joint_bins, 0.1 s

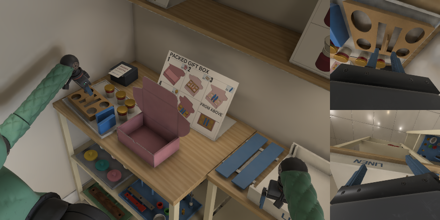R joints -3 82 -6 105 79 -83 16, 597 -677 135, 0 0 -100, -1 100 0, 110. L joints 45 22 -20 72 38 -90 -16, 997 323 100, 30 -16 -94, 47 88 0, 34. Torso joints 812. Base. Camera -239 -563 1225, 71 27 -65, 36 -93 0

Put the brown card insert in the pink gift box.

128 128 128 128 128 128 128 255 127 128 128 127 128 130 127 79 128 128 128 128
